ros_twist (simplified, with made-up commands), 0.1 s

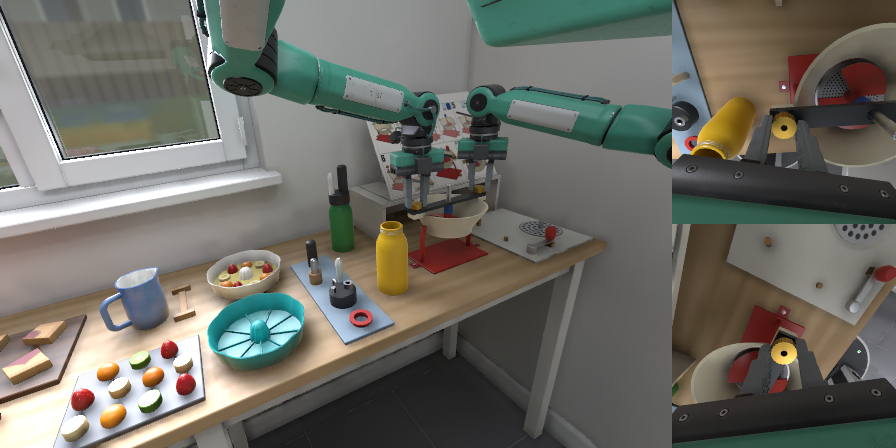R 559 -257 176, 0 -1 -100, -70 -71 1, 27. L 524 -53 177, -1 0 -100, -9 -100 0, 27. Base. Camera -125 306 440, 90 -22 -39, -27 -96 -8

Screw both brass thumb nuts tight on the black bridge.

right_twist: {linear: {x: 0.000, y: 0.000, z: 0.000}, angular: {x: -0.02, y: -0.01, z: -1.87}}
right_gripper: {position: 0.023}
left_twist: {linear: {x: 0.000, y: 0.000, z: 0.000}, angular: {x: -0.02, y: -0.02, z: -1.91}}
left_gripper: {position: 0.024}
cmd_vel: {linear: {x: 0.000, y: 0.000}, angular: {z: 0.00}}
